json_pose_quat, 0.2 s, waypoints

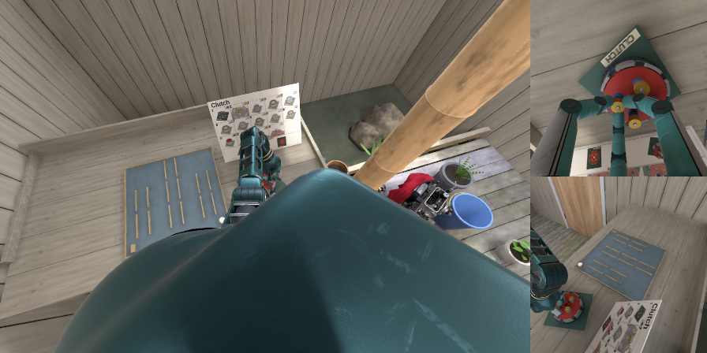R 303 -382 93, 0 0 -100, 99 15 0, 16, tips 0 -17 151, 13 8 151, -14 8 151. Base. Head -53 63. Camera 70 -51 885, 28 -36 -89, -79 -61 0
{"arm": {"position": [0.303, -0.382, 0.093], "rotation": [0.003, 0.652, 0.758, -0.001], "gripper": 0.016, "thumb": [0.000, -0.017, 0.151], "index": [0.013, 0.008, 0.151], "middle": [-0.014, 0.008, 0.151]}, "base": [0.000, 0.000, 0.000], "head": [-0.918, 1.097]}

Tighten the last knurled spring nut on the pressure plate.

{"arm": {"position": [0.302, -0.383, 0.094], "rotation": [0.002, 0.798, 0.602, 0.000], "gripper": 0.002, "thumb": [0.000, -0.013, 0.148], "index": [0.006, 0.005, 0.147], "middle": [-0.006, 0.003, 0.147]}, "head": [-0.916, 1.097]}
